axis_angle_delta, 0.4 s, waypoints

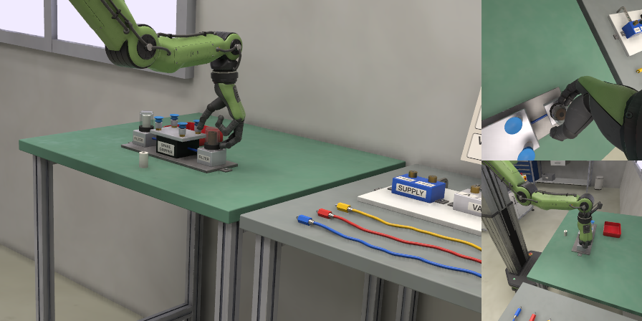R 583 -171 922, -27 49 -83, 41 -72 -56, 56, tips 15 11 124, 24 82 126, 6 82 125, -10 40 66. Base. Camera -865 -1447 1354, 75 61 -25, 64 -77 4

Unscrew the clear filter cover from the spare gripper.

position: -0.2 0.0 0.0; rotation: 0.02 0.00 -1.00 54.2; gripper: 5.6; thumb: 0.0 0.0 0.0; index: 0.0 0.0 0.0; middle: 0.0 0.1 0.0; ring: 0.0 0.0 0.0
base: 0.0 0.0 0.0
